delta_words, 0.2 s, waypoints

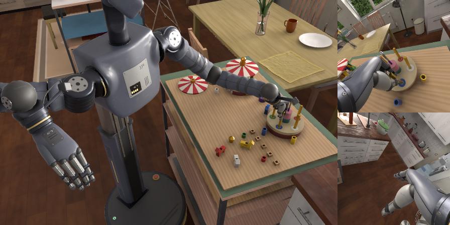R -271 574 440, 0 100 0, 76 0 -65, 96, tips 15 -12 123, 21 106 124, 4 106 125, -13 107 122, -28 104 102. L 487 917 961, 14 99 -10, -68 2 -74, 0, tips 15 -36 124, 16 -56 126, 7 -44 66, -10 -41 59, -21 -40 54. Base. Camera 1903, -4 67 74, 100 5 0

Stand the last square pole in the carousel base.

R away 1 L right 1 down 7 tipaway 0t500493498i501507498m500500500r500500500l500500500 B500500500
